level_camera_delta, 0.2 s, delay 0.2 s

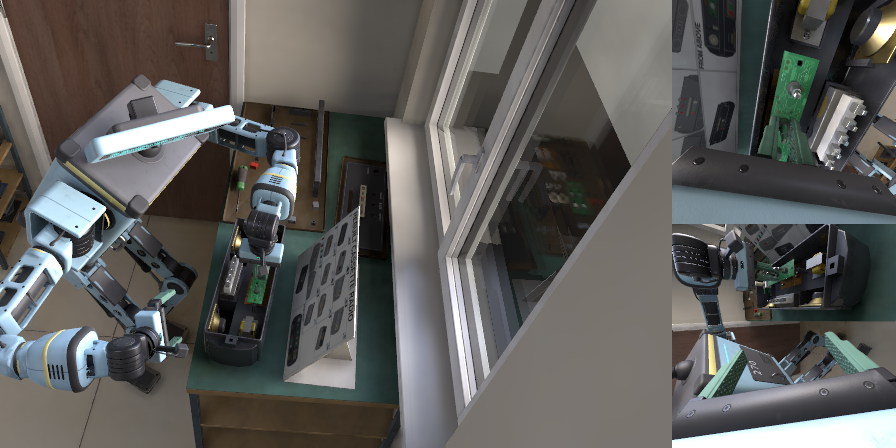R -227 1229 752, 26 52 81, 17 80 -57, 108. L -38 1343 977, 1 100 0, -100 1 10, 15. Base. Camera 1461, 10 75 66, 99 -13 0

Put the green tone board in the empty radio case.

L499509500500501500494
